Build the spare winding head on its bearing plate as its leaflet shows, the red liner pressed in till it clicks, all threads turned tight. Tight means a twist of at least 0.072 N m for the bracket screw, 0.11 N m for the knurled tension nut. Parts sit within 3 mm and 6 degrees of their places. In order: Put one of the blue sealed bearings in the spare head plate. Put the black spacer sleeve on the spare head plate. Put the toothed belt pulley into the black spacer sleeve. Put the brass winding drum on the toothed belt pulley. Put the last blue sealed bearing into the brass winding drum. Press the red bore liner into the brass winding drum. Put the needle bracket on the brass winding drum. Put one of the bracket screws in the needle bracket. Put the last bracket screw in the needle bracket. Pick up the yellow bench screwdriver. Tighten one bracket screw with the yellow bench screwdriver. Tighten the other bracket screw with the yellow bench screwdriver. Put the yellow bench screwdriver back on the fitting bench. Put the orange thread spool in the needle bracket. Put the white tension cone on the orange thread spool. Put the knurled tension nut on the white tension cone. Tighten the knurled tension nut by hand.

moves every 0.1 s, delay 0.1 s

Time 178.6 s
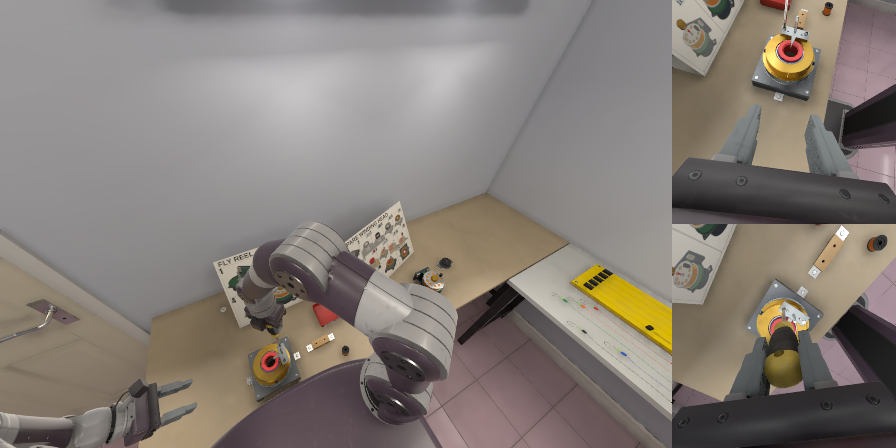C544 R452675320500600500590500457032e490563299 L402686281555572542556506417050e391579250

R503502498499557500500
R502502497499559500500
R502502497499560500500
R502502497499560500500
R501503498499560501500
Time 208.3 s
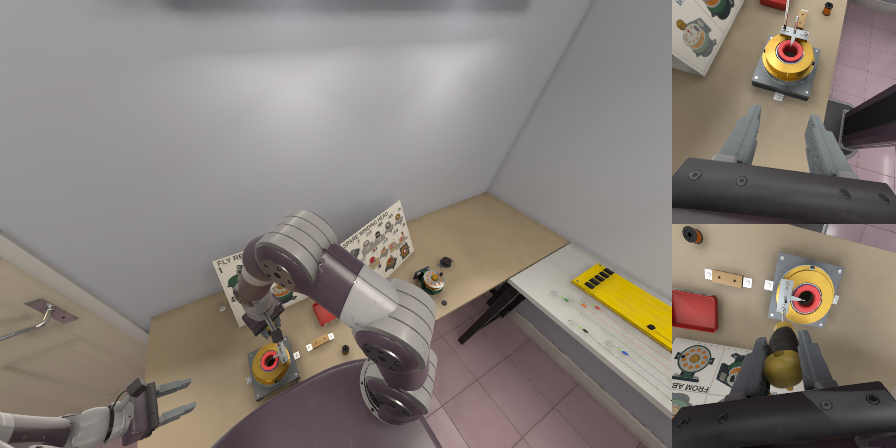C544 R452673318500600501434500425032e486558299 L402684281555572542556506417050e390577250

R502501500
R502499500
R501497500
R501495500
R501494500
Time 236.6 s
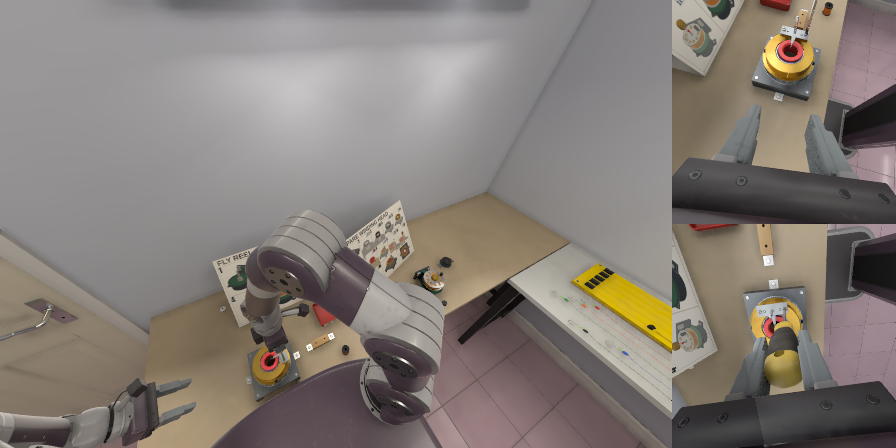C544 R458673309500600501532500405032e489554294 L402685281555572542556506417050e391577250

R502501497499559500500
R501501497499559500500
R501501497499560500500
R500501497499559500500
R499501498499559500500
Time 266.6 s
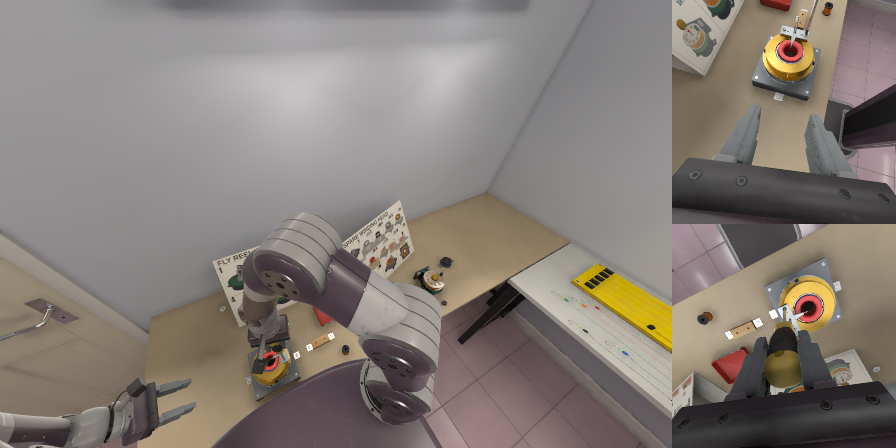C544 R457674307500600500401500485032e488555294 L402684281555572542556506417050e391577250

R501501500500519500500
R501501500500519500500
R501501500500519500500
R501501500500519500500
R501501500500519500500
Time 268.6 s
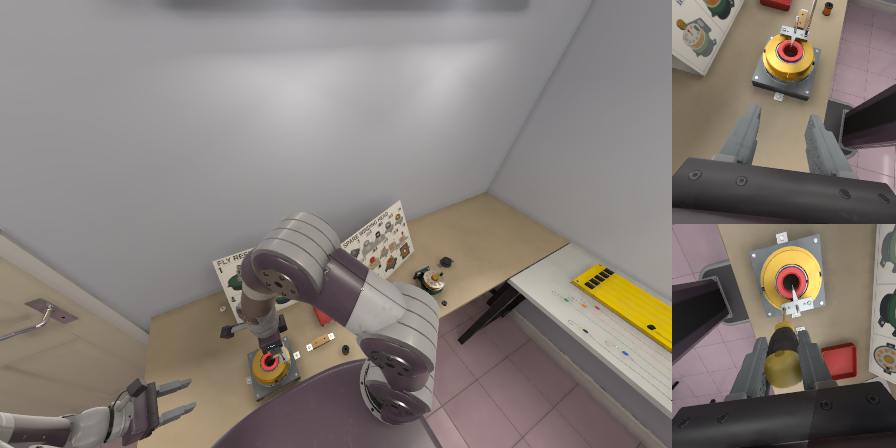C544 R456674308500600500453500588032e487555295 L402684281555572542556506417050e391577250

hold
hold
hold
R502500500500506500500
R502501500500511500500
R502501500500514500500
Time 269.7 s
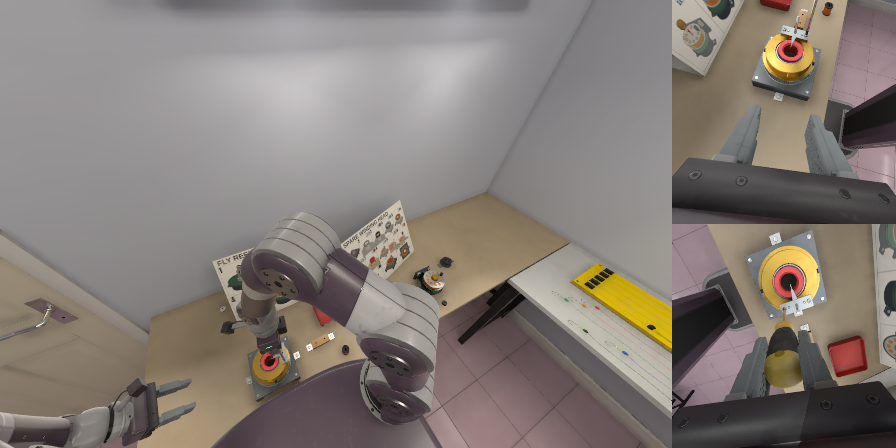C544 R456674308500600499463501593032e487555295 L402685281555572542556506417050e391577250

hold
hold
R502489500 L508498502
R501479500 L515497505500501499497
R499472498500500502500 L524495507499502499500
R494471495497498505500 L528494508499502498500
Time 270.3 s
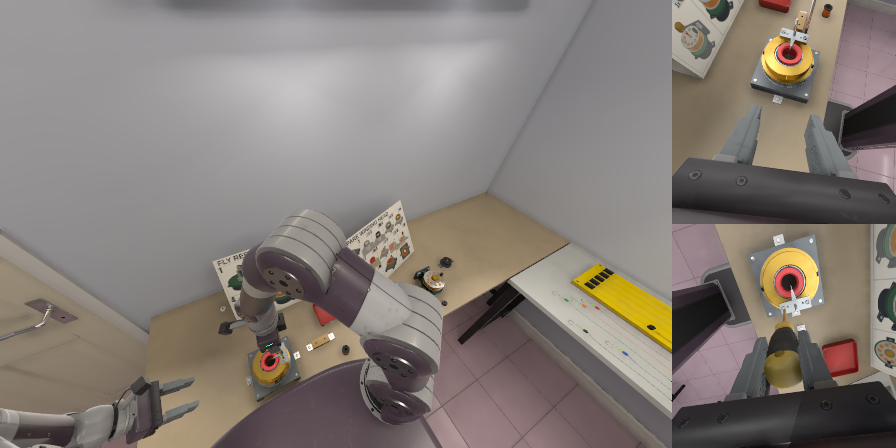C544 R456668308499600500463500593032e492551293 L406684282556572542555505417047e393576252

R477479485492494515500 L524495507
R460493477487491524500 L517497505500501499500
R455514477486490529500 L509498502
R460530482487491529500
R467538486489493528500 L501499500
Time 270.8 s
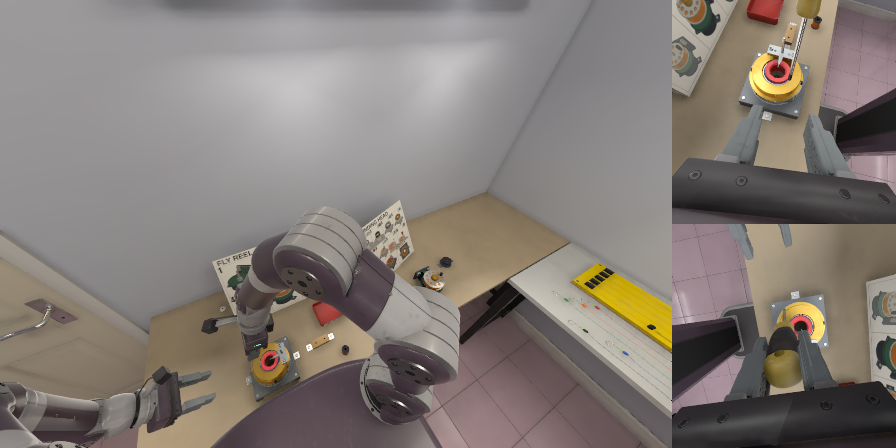C544 R439666299468593480451501587032e494559294 L414682285558571540554503416047e396574255

R473538487491494526500
R481529490494496520500
R489519494496498513500e494529506
R495509497
R499504499500500503500
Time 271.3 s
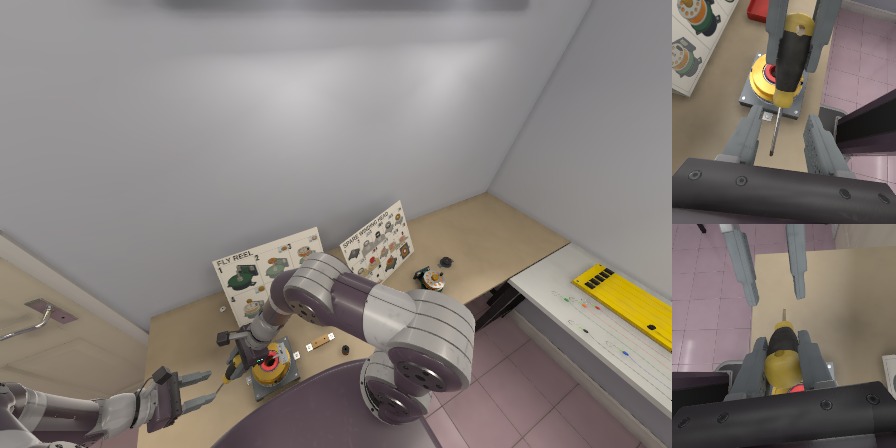C544 R428682293441573466445495583032e492579297 L414682285558571540554503416047e396574255

hold
hold
L505503503
L509508505
L511512507
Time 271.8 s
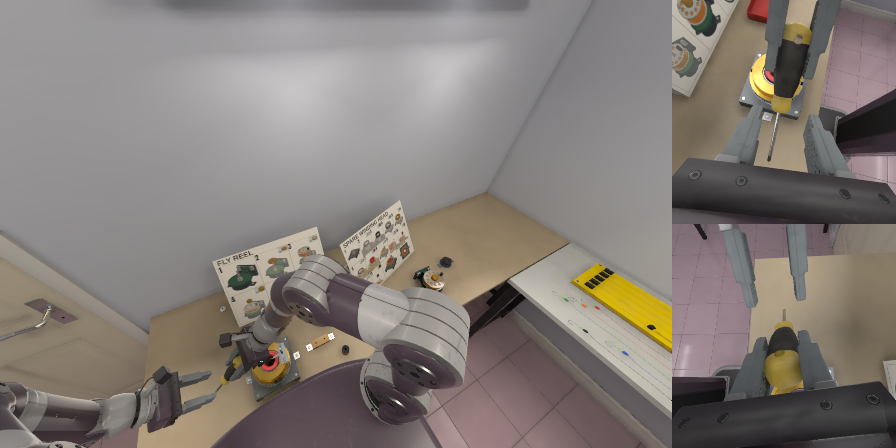C544 R427682293440573466445493583032e492580297 L415684286558571540554503416047e396576257

R502499500499500500500 L512513507500501500500
L513513507
L511511507
L510509505
L508507504
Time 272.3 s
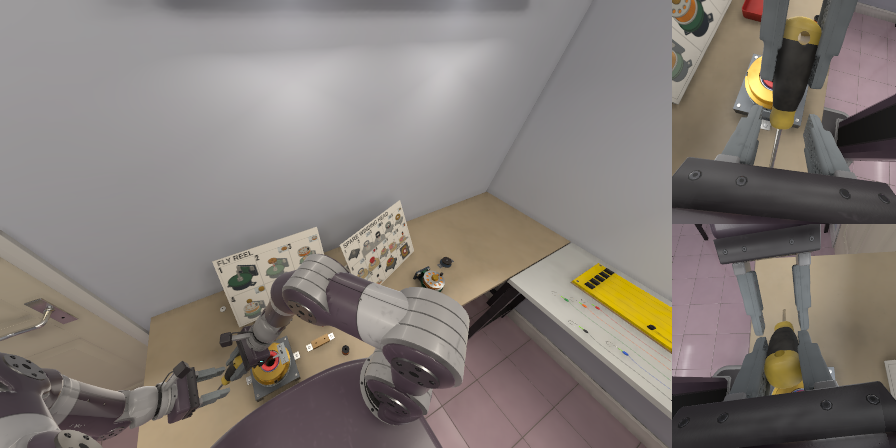C544 R428682293440572465445494583032e492579297 L421690290559571539553503415047e397582261

L505504502
hold
hold
hold
L501499500500500500460
L501499500500500500460
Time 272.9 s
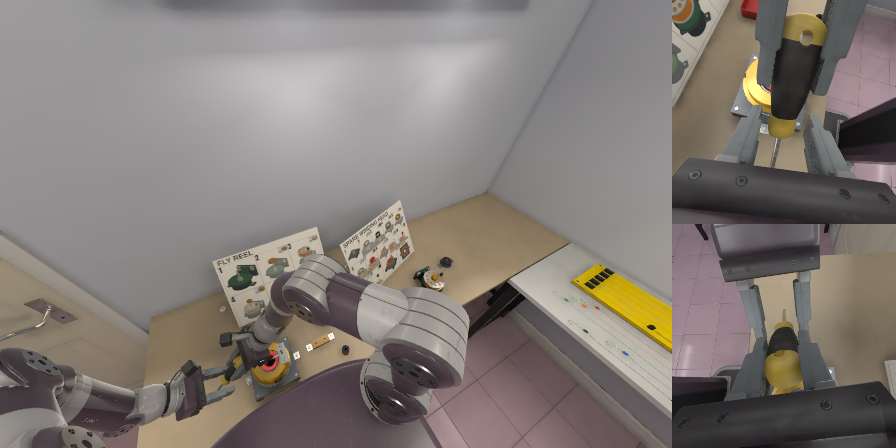C544 R428682293440572465445494583032e492580297 L422692291559571539553503415047e397583262

L501499499500500500460
L502499498500500500474
hold
L502499499
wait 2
R500499501501500500518
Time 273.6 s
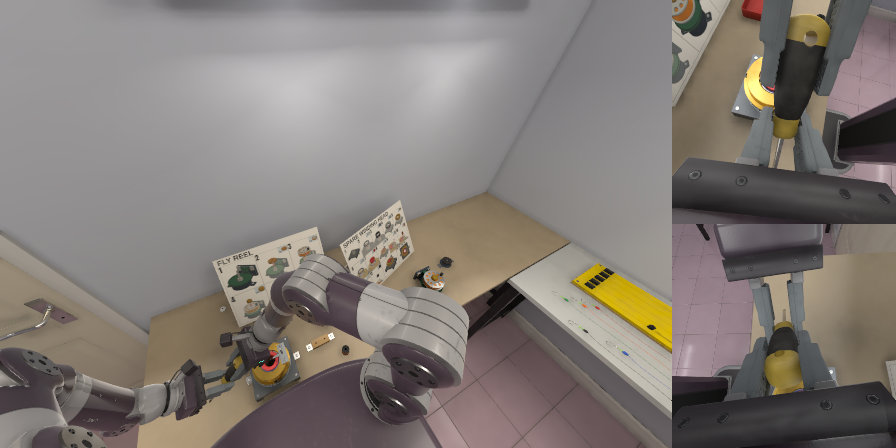C544 R428682293441572465444495583032e492580297 L422692291559571539553503415026e397583262

hold
hold
R502499499
R504496500
R508491503
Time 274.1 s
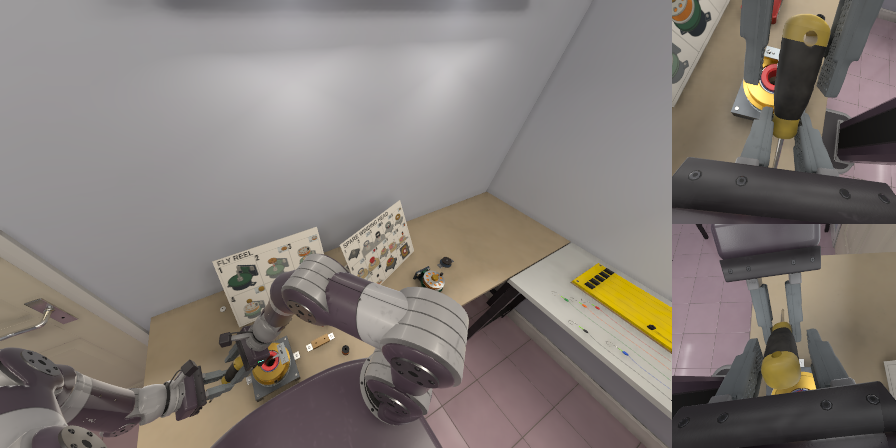C544 R428682293441573465444494583050e492579297 L422692291559571539553503415026e397583262

R513485507
R517481509
R520481510
R522483511
R525492512 L500501500500502502500
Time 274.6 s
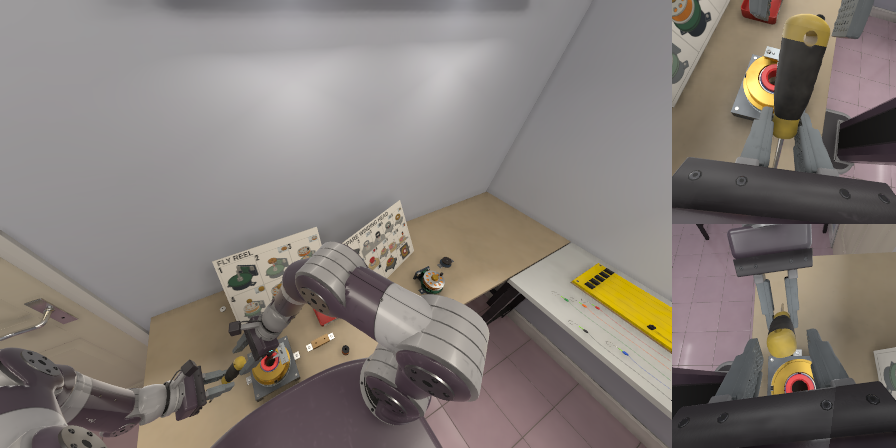C544 R436673298440573466445494583050e499571298 L422692291559571539553503415026e397583262

R529505513 L496503500501507506500
R527512511 L491507501503514512500
R521512508 L486510502506521517500
R513508505 L484512503509526519500
L482512503511528518500
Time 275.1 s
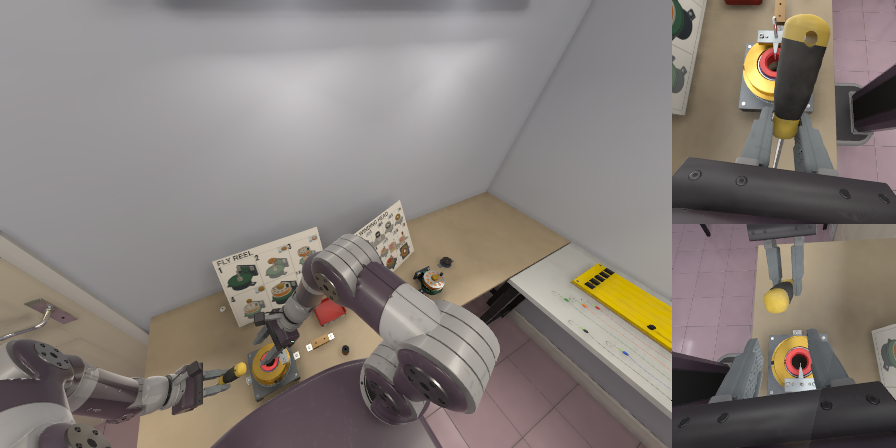C544 R447677303440572465444494583050e503573302 L416697292551581529524519405026e399583265

L482512503512529517500
L483511504513530516500
L484511504513530515500
L484511504513531514500
L483511504512531513500
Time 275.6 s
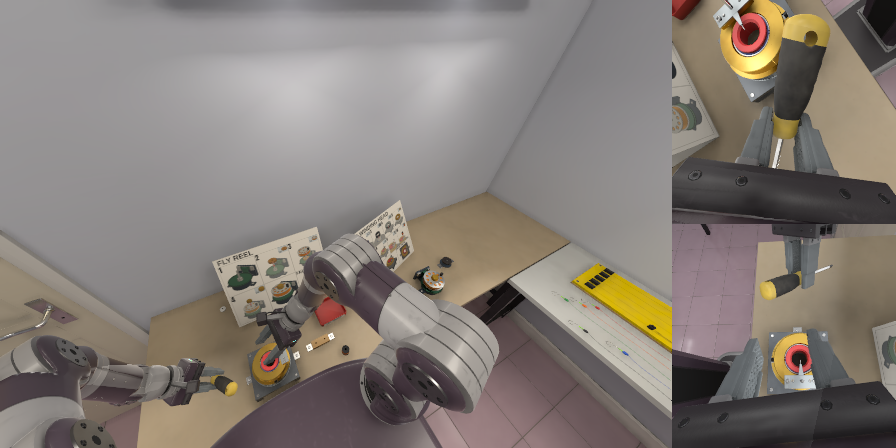C544 R448677303441573465444494583050e503573302 L407703294542588523464539416026e400587267

L482511504510531514500
L482511504509532514500
L483511504509533514500
L483511504508533513500
L483511503506533513500
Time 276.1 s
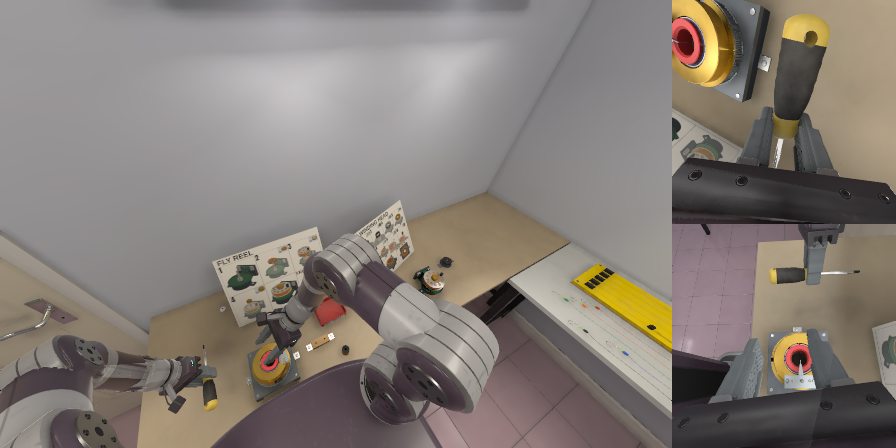C544 R448677303441573465444494583050e504573302 L397710296532593516416536460026e400592270

L482511504505533512500
L482511504505533512500
L482512504505534511500
L482511504504534511500
L482510504503534510500
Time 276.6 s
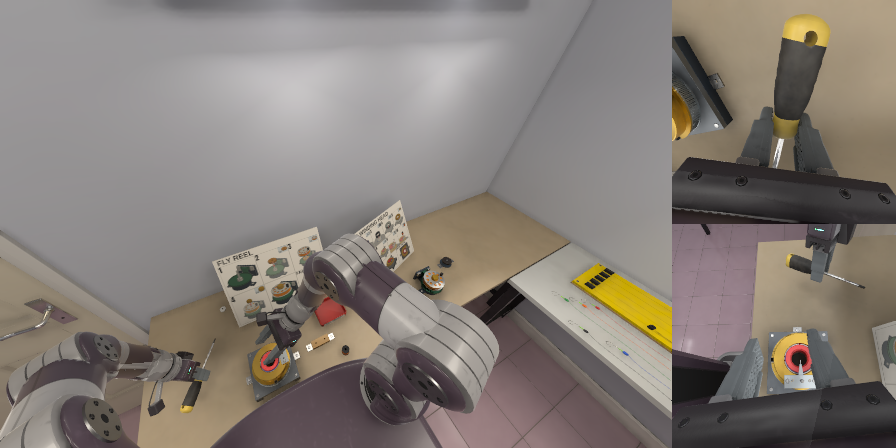C544 R448677303441573465444494583050e504573302 L387717299520598508404518521026e400598273

L482511504502535509500
L483511504500535508500
L482511504500535509500
L482511504500534509500
L483514504500533508500
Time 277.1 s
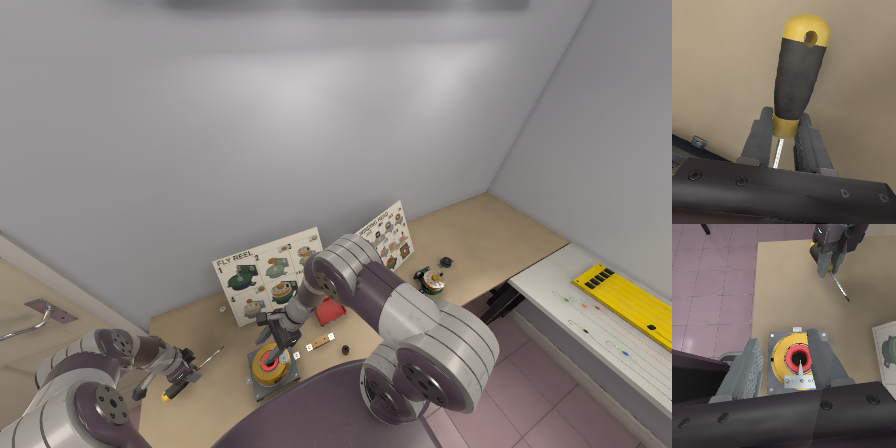C544 R448677303441573465444494583050e504573302 L378723301507600500435504575026e399605277

L487516503501526507500
L493517501501516505500
L498513500501507503500
L500505500500502501500
hold
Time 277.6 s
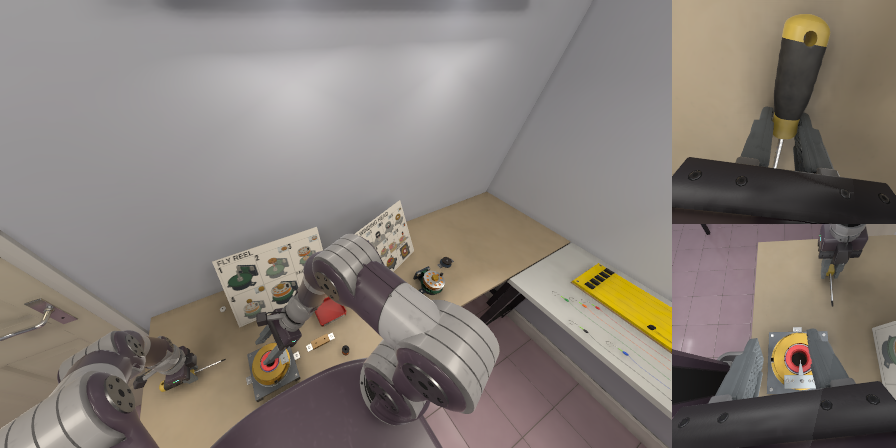C544 R448677303441573465444494583050e504573302 L373730302500600500458500591026e398612278

L501499499
hold
L501500499
L501501500
L501503500
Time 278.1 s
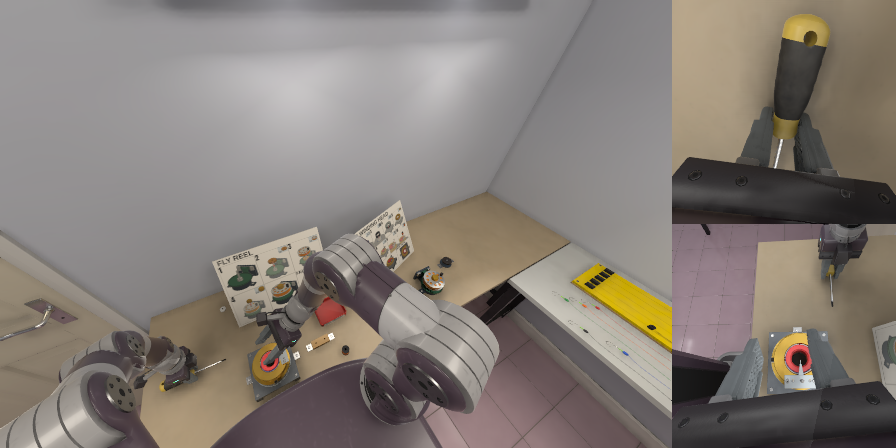C544 R448677303441573465444494583050e504573302 L373731302500600500457500590026e398613279

L501503499
L501503499
L501504499
L501504500
L501503500
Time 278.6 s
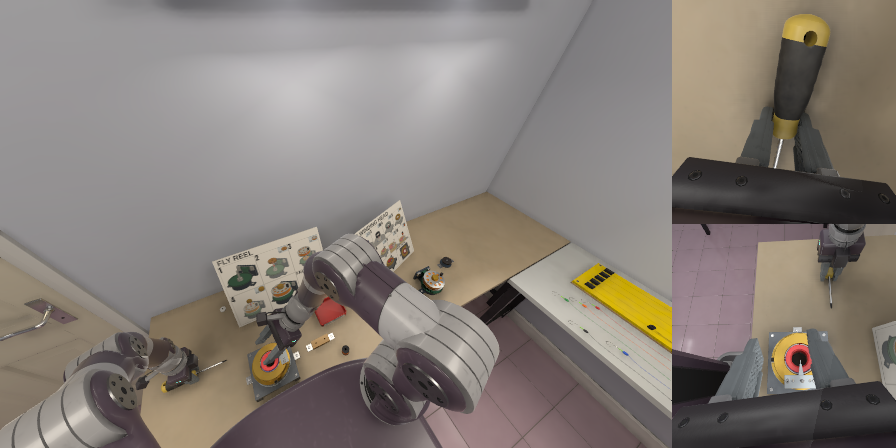C544 R448677303441573465444494583050e504573302 L373734302500600500457501590026e398615279

L501499500
hold
hold
hold
hold
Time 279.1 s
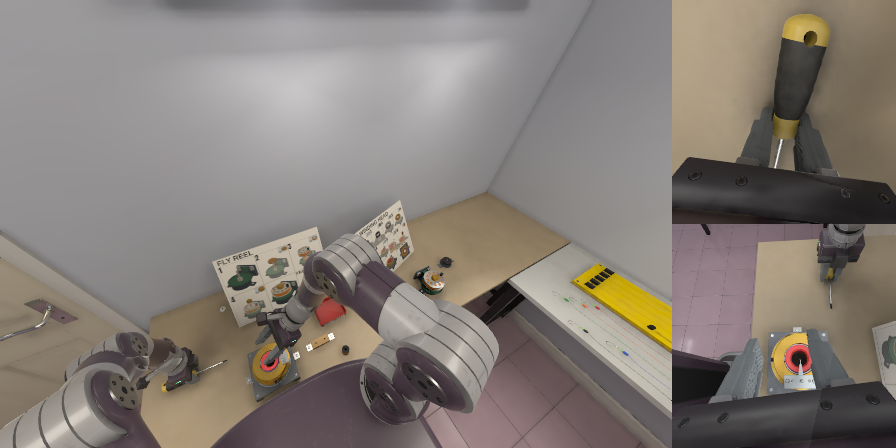C544 R448677303441573465444494583050e504573302 L373733302500600500457500590026e398615279

hold
L501499499500500500520
hold
hold
L500500501
hold
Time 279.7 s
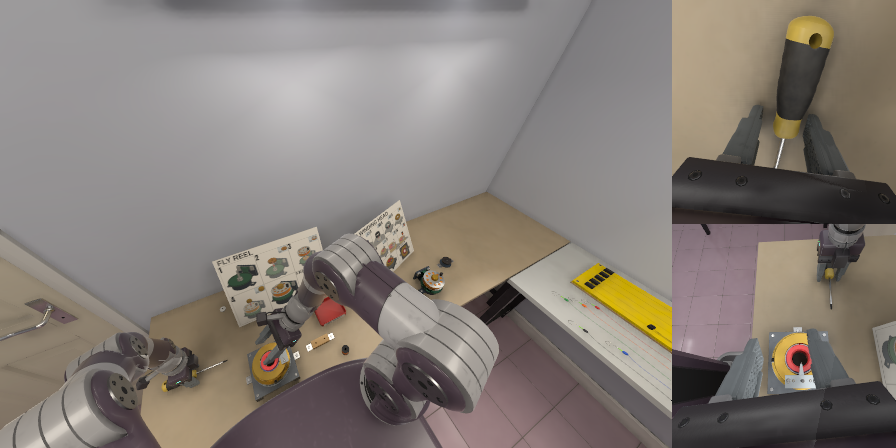C544 R448677303441573465444494583050e503573302 L373733302500600500457500590046e398615279

R508500502500502500500 L501492499
R517502506500504499500 L502482498
R529504512500506499500 L506474499500497501500
R540507516500509499500 L513471498499493502500
R547508520500511498500 L526473497498484503500
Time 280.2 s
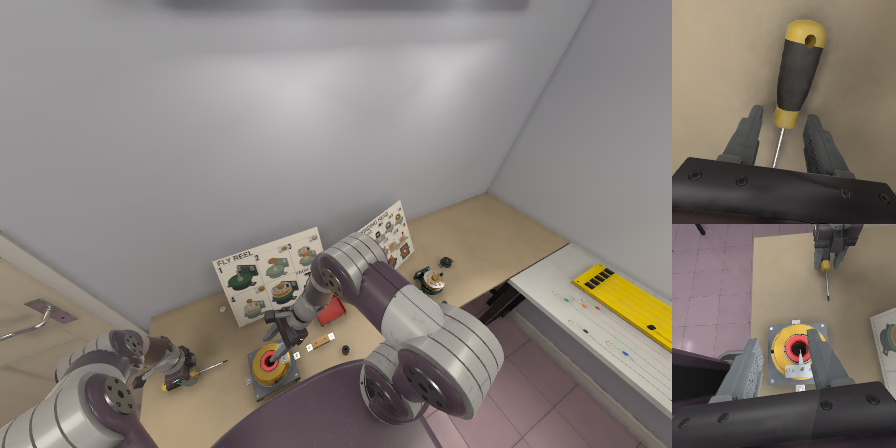C544 R456678307439573469450495586050e510573304 L375726302499600500454500589046e401606278

R548508521500512497500 L540478494497476504500
R549509521500512497500 L548480492495470505500
R549509521500511497500 L551480492494468504497
R550509521500511497500 L552480492494468504500
R549509521500512497500 L552481491494468503500
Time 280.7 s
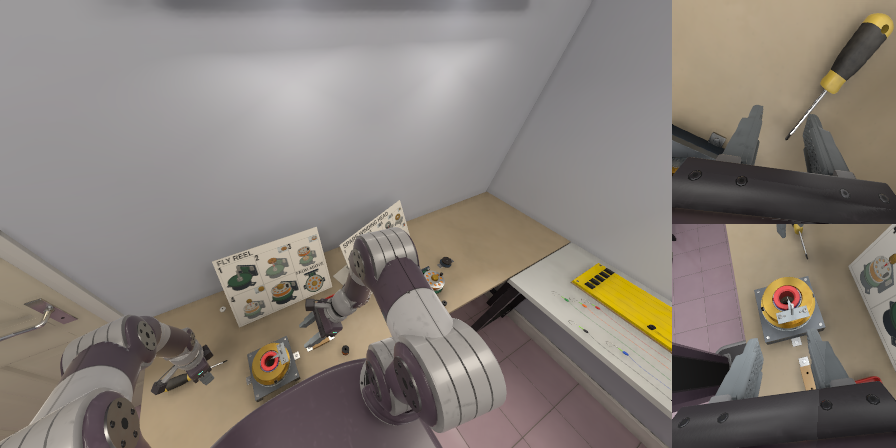C544 R480683318436575482469497595050e523573309 L396714299493599491419499558043e418594279

R549508521500512497500 L552481490493468502500
R549508521499512497500 L552481490493468501500
R549509521499512497500 L553481491493468500500
R549509521499512497500 L554480492493468499500
R547508520499511497500 L554480492493468499500
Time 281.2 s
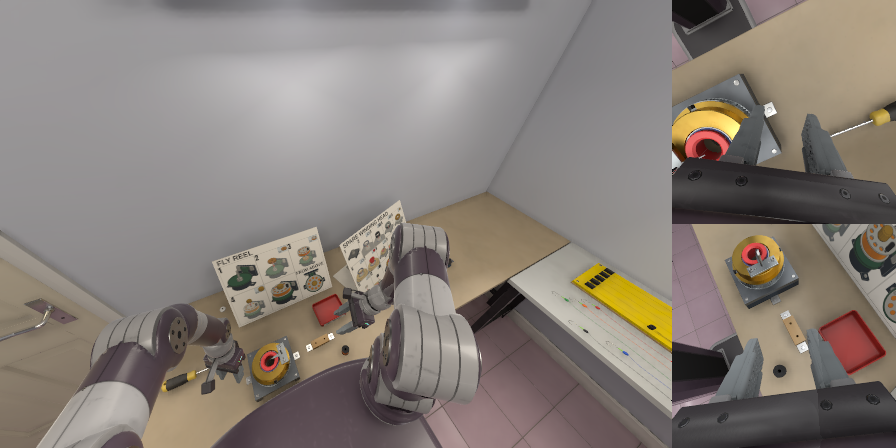C544 R505687329436576495490499599050e539576314 L423704295498597478400499505043e433585279

R544508519499511497500 L554481493492467498500
R535506515499509497500 L555487497492466496500
R524504510500506498500 L556493503493465495500
R512502505500503498500 L555502510494466495500
R504500501 L553510517494467494500
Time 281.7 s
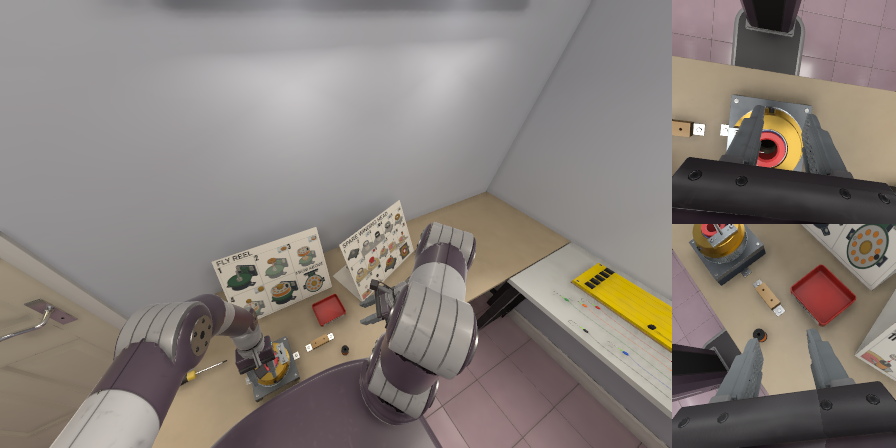C544 R523690337437578503505500600050e549579316 L451698295517594470415499448043e443583281

L552515521495467493500
L550516523496467493500
L549517524497467493500
R500499499 L549517525498468493500
L549517526499468493500
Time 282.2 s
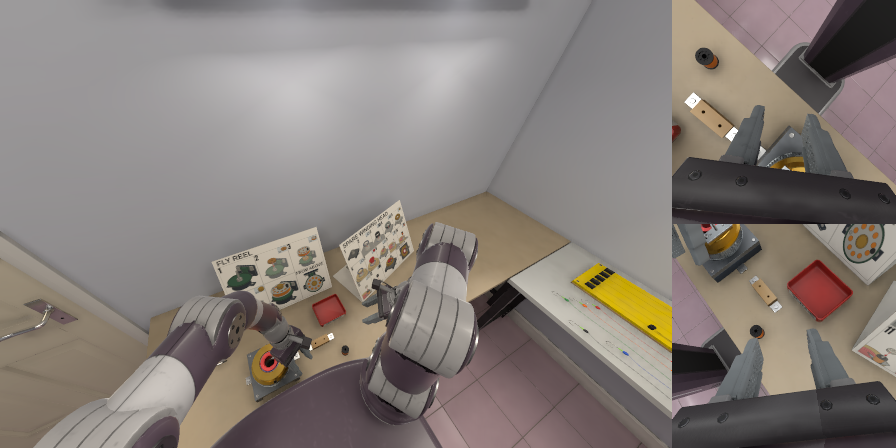C544 R524690337438579503506500600050e548579316 L478706306541589479457498410043e451595288

L549517526500467492500
L546516525501468492500
L543515525501470493500
L534512520502476494500
L523508513502483496500
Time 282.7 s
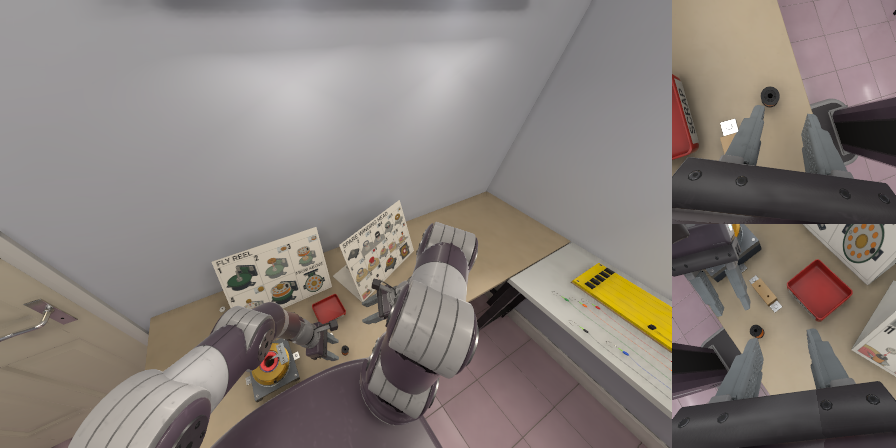C544 R524690337439579503506500600050e548579316 L502715320556583505510499401043e460607286

L512503507502491498500
hold
L500500500501499499500
hold
L500500499
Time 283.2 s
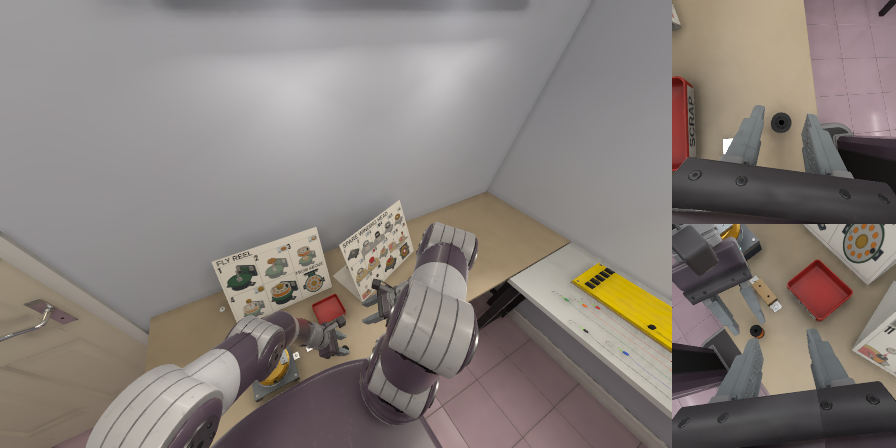C544 R523690337438579503506500600050e548579316 L507717322557581512521500402043e462609284

hold
R499499499
R498499499 L499499500
L498499500
hold
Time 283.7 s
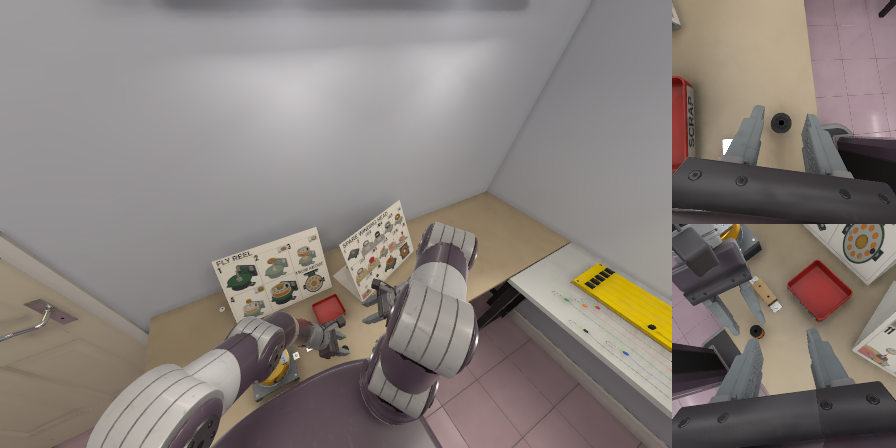C544 R523690337438579503506500600050e548579316 L507717322557581513521500402043e461609285

R499499499
hold
L501503499
L505511499
L508518500
L508522500
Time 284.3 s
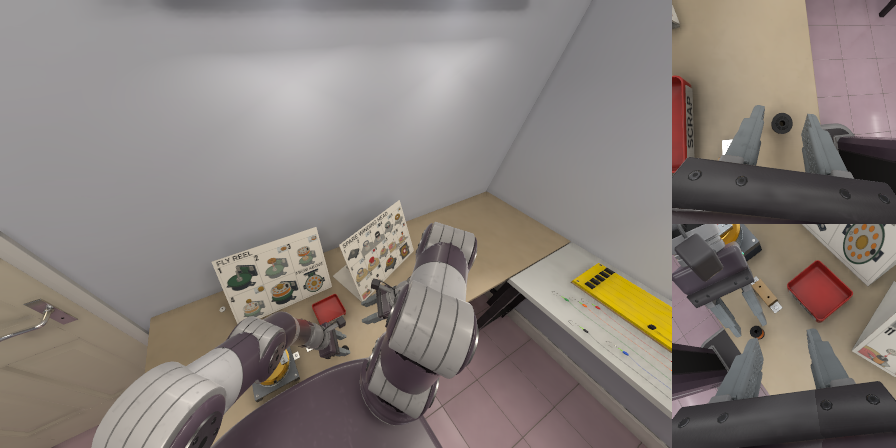C544 R523690337439579503506500600050e548579316 L508720323557581512521500402043e463613285

L506521500
L502518499
L500513499
hold
L500501499
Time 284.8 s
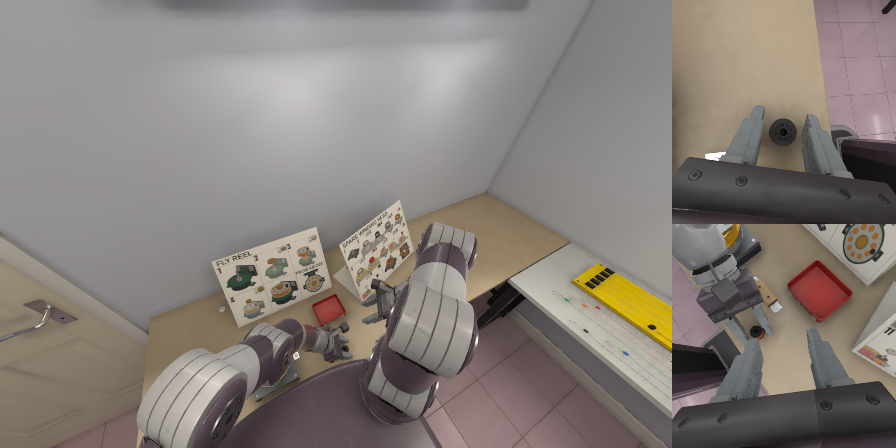C544 R523690337439579503506500600050e548579316 L510730323557581512521500402043e464622286

hold
hold
L499499499500500500460
L499499499500500500460
L499499499500500500460
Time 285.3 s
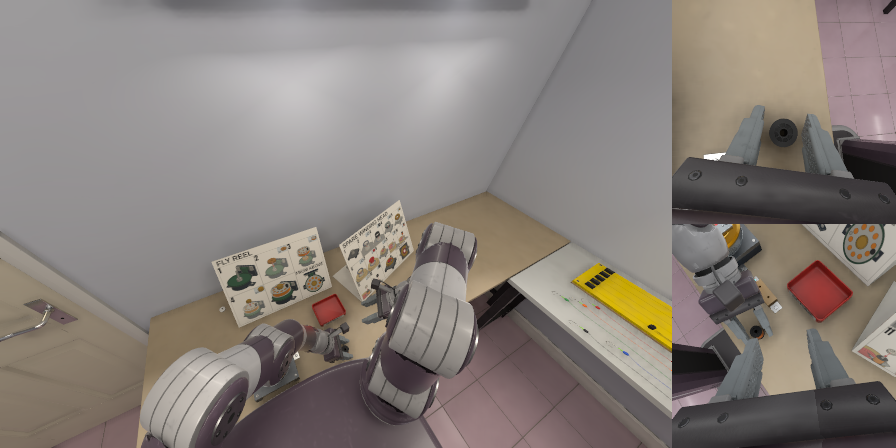C544 R523690337438579503506500600050e548579316 L510730323557581512521500402028e464622286

hold
hold
L500500499
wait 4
L499490499
L498479499
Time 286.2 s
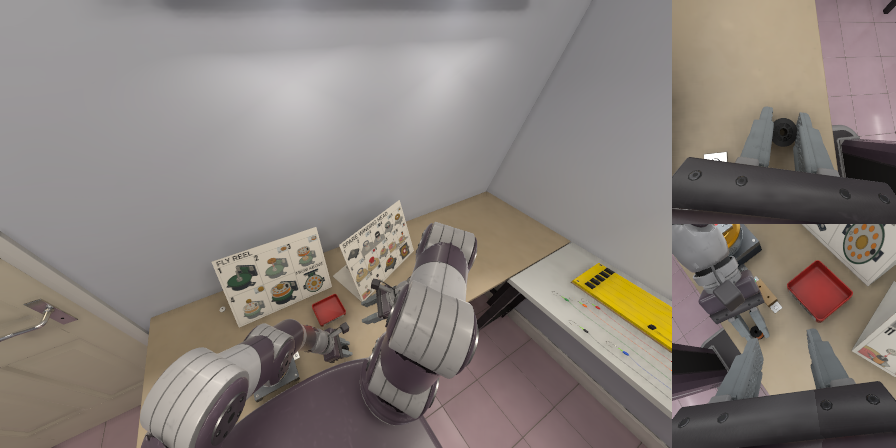C544 R523690337438579503506500600050e548579316 L510729323557581513522500402026e464620286

L491470498500497500500
L482466497500495500500e490465495
L471462496500492500500
L465460496500491500500
L462461494499490500500
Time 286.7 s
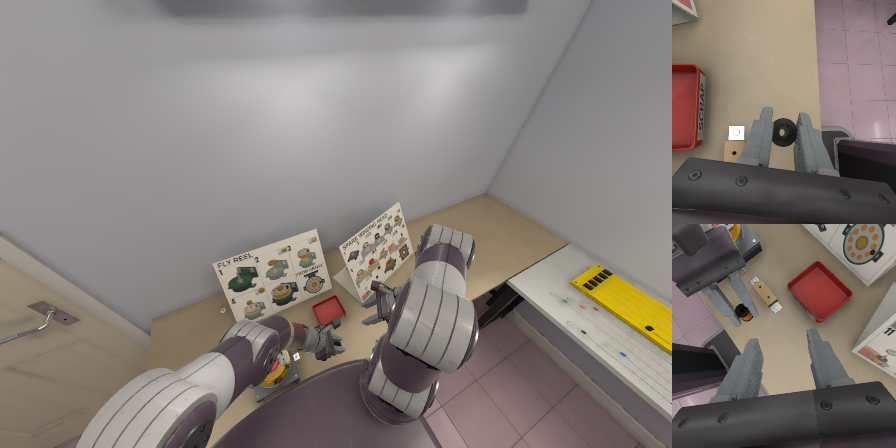C544 R523693337438579503505500600050e548581317 L499713322555581519532501405026e457605281

L460460494499489500500
L457465494499488500500
L454470494500488500500
L450480494500487500500
L447489494499486500500
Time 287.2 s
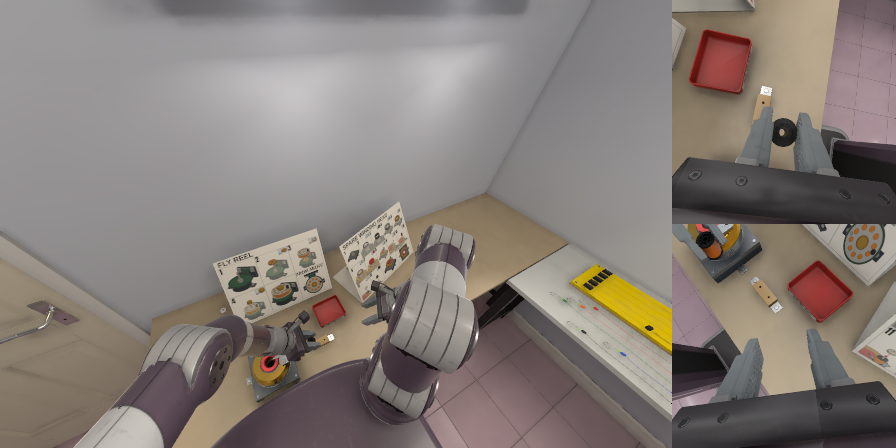C544 R523693337438579503505500600050e549581317 L476696319551580531552500414026e445587273

L445496493499486500500
L449499494500487501500
L464506495500490501500
L480510497
L491508498500498501500
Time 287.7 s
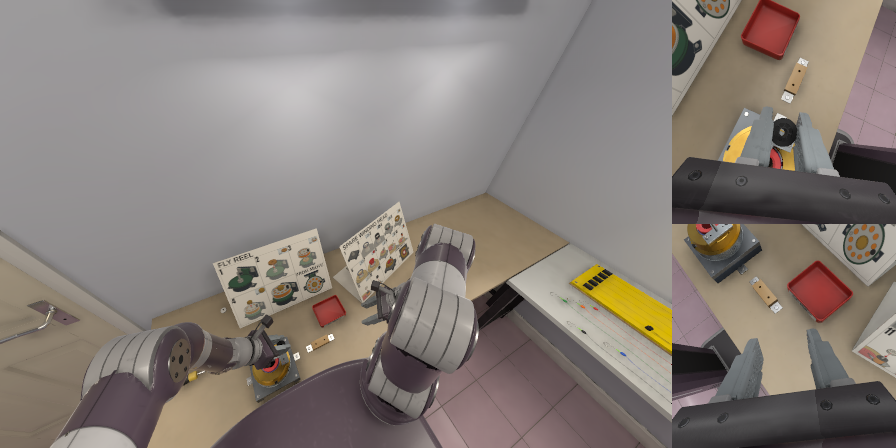C544 R523693337438579503506500600050e549581317 L455698317544581539567500425026e434586272

L497503499
hold
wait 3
L499499499
hold
L499500499
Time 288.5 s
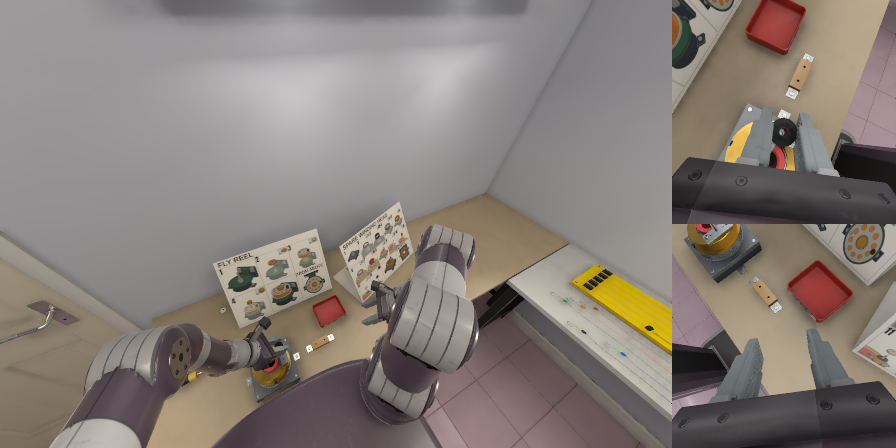C544 R523693337438579503506500600050e549581317 L454699316543581540567500426026e434586272

L499500499
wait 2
L500500499
L500503499e499502505
L500505499e498504507
L499505500e498504506
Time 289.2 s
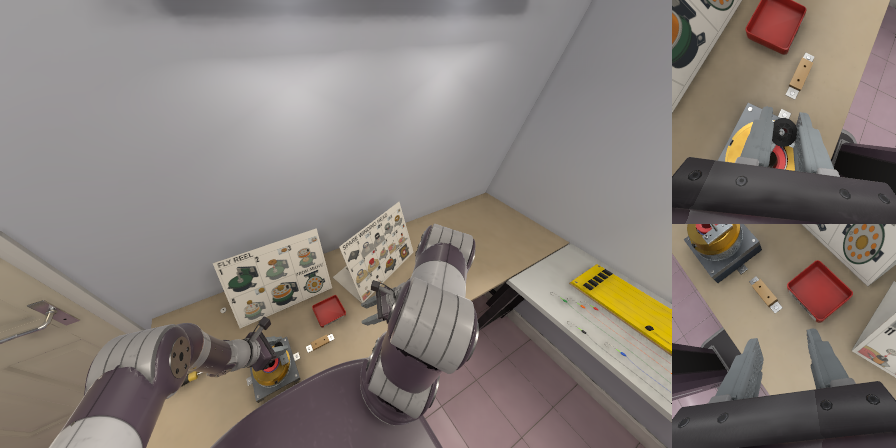C544 R523693337438579503506500600050e549581317 L454700316544581539567500426026e433588274

L499505500e499504505
L499505499e499503506
L500498499e501499498
hold
hold
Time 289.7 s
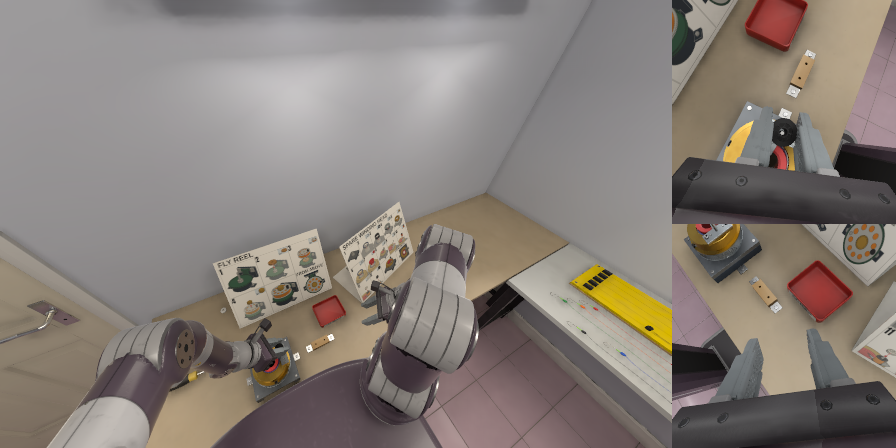C544 R523693337438579503506500600050e549581317 L454701316543581539567500426026e433588274

hold
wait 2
L499499499
L499498499
hold
hold
